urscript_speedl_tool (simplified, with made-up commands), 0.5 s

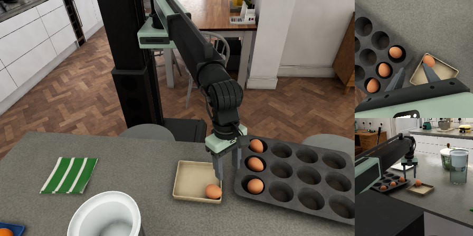R 112 569 412, 9 99 -10, -83 2 -55, 56. Camera 1571, -4 65 76, 100 7 0

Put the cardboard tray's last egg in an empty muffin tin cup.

speedl(in_tool([-0.003, 0.108, -0.006, 0.01, 0.13, -0.08]), a=5)
rq_move(125)
